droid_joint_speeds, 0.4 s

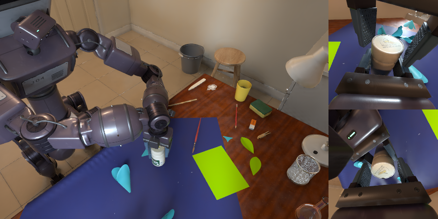R joints 121 19 -71 53 -96 92 -56, 795 119 144, -1 0 -100, 91 42 -1, 66. L joints 59 50 -30 104 -144 16 18, 794 120 101, 74 -66 -12, -66 -75 -1, 52. Torso joints 94. Camera 1141 -223 841, -47 51 -71, 73 68 0

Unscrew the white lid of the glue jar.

[-0.03, -0.01, 0.10, 0.01, -0.10, 0.06, 1.47, 0.29, 0.00, 0.00, 0.01, 0.01, 0.00, 0.01, 0.00, 0.53, -0.002]
